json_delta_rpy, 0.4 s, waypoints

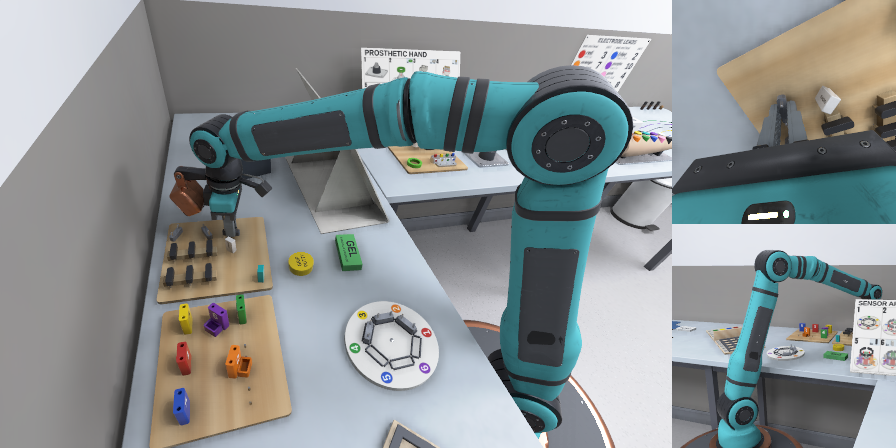R 544 -538 806, 0 -1 -100, 39 92 0, 11. Camera 639 74 1353, -40 -65 -65, -89 44 10

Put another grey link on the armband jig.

{"arm": {"position": {"x": -4.0, "y": 8.3, "z": 22.8}, "rotation": {"roll": 0.2, "pitch": 0.1, "yaw": -1.0}, "grip": 0.00}}
